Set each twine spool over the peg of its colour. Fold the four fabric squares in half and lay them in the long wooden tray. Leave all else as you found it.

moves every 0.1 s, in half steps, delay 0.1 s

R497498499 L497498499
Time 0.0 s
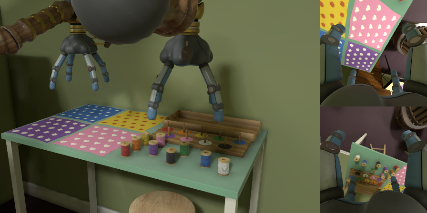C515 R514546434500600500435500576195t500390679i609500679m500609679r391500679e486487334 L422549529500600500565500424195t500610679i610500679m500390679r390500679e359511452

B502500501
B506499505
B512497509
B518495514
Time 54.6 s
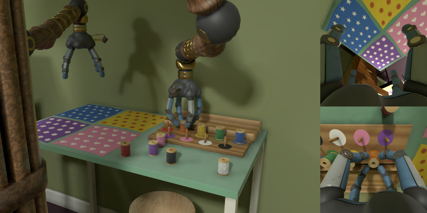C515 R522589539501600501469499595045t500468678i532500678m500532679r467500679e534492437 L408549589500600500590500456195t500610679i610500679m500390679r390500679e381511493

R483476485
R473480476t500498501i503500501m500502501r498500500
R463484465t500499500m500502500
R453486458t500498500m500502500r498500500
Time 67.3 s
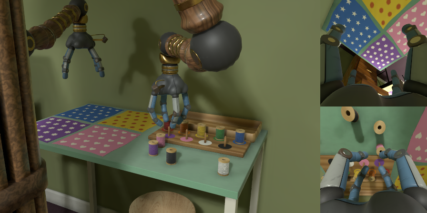C515 R506582511500600501469499595052t500465679i536500679m500536679r464500679e527506409 L408549589500600500590500456195t500610679i610500679m500390679r390500679e381511494

R500502435
R501502437
R502502439
R502504439496502501500
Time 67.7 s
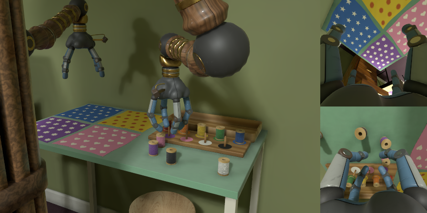C515 R507583497500600501469499595052t500465679i536500679m500536679r464500679e527507395 L408549589500600500590500456195t500610679i610500679m500390679r390500679e381511494

R502506439
R502512439
R502518439
R501522448
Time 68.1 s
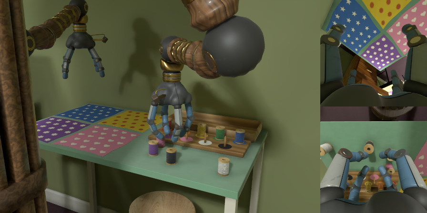C515 R507585484500600501469500595052t500465679i536500679m500536679r464500679e530505384 L408549589500600500590500456195t500610679i610500679m500390679r390500679e381511494

R499526460
R499530477
R500532489
R499534496
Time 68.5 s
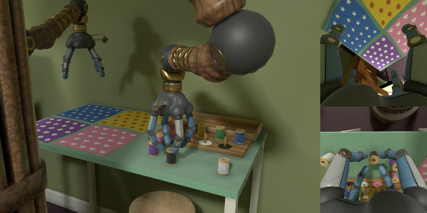C515 R507592476500600500469500595052t500465679i536500679m500536679r464500679e532503377 L408549589500600500590500456195t500610679i610500679m500390679r390500679e381511494

R497534499
R499522498
hold
hold
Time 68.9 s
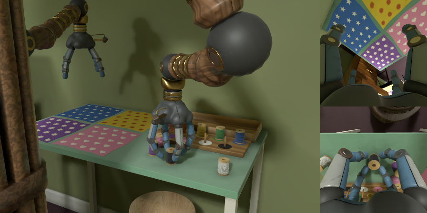C515 R507597476500600500469500595052t500465679i536500679m500536679r464500679e531503378 L408549589500600500590500456195t500610679i610500679m500390679r390500679e381511494

hold
Rt500502500i497500500m500497500r503500500
Rt500508500i491500500m500492500r509500500
Rt500511500i488500500m500488500r512500500
Rt500512500i487500500m500488500r513500500
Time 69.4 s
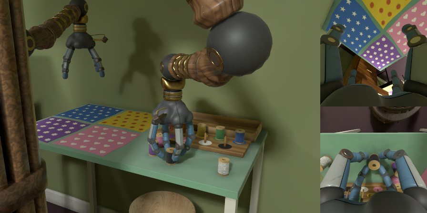C515 R507597476500600500469500595043t500469679i531500679m500532679r469500679e531503377 L408549589500600500590500456195t500610679i610500679m500390679r390500679e381511494

Rt500501500i497500499m500497499r503500499
Rt500503498i493500496m500493496r508500496
Rt500507495i486500492m500486492r514500492
Rt500511494i482500490m500483491r518501490
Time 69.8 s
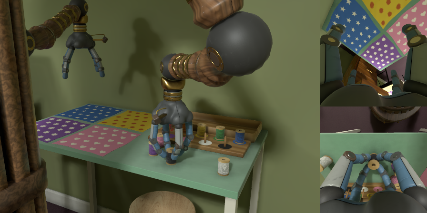C515 R508597476500600500469500595030t500475678i525500678m500525678r475499679e531503377 L408549589500600500590500456195t500610679i610500679m500390679r390500679e381511494

Ri483500491r517501491
hold
hold
R497476499
R499452498
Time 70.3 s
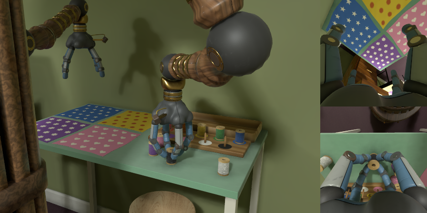C515 R507597476500600500469500595028t500476677i524500678m500524678r476499678e531503377 L408549589500600500590500456195t500610679i610500679m500390679r390500679e381511494

R502444499e507496497
R504448500e504498500
R511454506
R523462515
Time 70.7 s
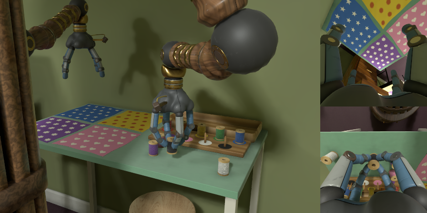C515 R508586476500600500469500595028t500476677i524500678m500524678r476499678e533502376 L408549589500600500590500456195t500610679i610500679m500390679r390500679e381511494

R542468524
R560472532
R570478535
R570488537
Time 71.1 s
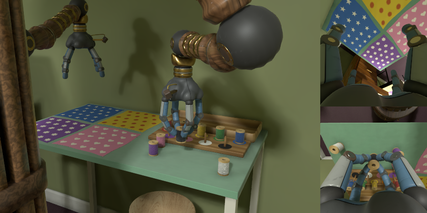C515 R517579482499600500469500595028t500476677i524500678m500524678r476499678e536500380 L408549589500600500590500456195t500610679i610500679m500390679r390500679e381511494

R568494535501500497500
R565496534
R563498533
R562500531
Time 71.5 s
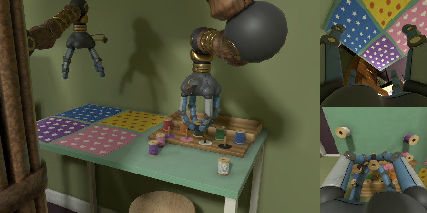C515 R535578491500600499469501595028t500476677i524500678m500524678r476499678e542497388 L408549589500600500590500456195t500610679i610500679m500390679r390500679e381511494

R559500530502498499500
R557500529
R552502527
R546506525
